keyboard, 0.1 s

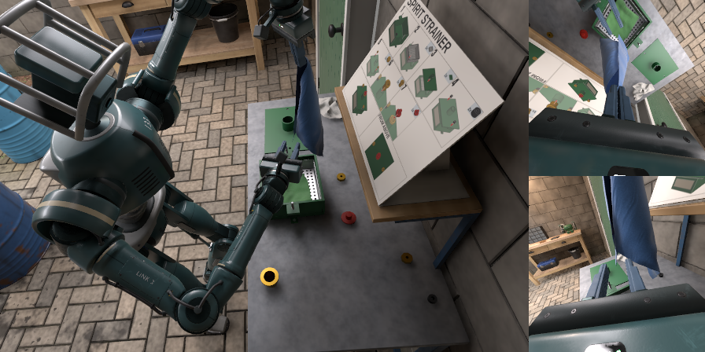R -13 670 653, 31 8 95, 95 -1 -31, 31. L 31 433 716, 16 98 9, -49 0 87, 2. Base. Camera 928, -10 77 63, 99 13 0

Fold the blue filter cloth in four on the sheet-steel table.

R> d1 w6 L> x2
